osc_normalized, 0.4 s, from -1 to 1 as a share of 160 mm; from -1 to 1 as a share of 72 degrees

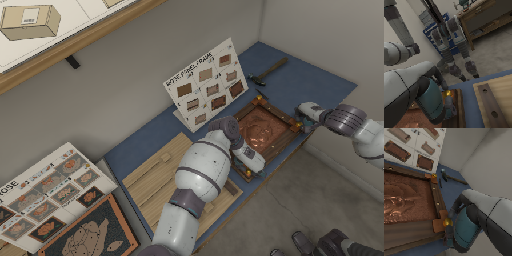R 525 -223 848, 5 -2 -100, 87 -49 5, 10, tips 20 36 133, 26 77 135, 9 56 79. L 484 104 847, -4 -2 -100, 89 45 -4, 10, tips 28 -36 133, 26 -77 135, 9 -56 79. Base. Camera 341 328 1607, 52 -16 -84, -52 -84 -16

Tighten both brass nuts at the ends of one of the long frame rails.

[0.000, 0.000, 0.000, 0.000, 0.000, 0.000, 0.70, 0.005, -0.039, -0.001, -0.007, 0.041, 0.000, 0.000, -0.001, 0.006, 0.000, 0.000, 0.000, 0.000, 0.000, 0.000, 0.70, 0.001, 0.039, 0.006, -0.001, -0.043, 0.000, 0.000, 0.003, 0.010, 0.000, 0.000, 0.000]
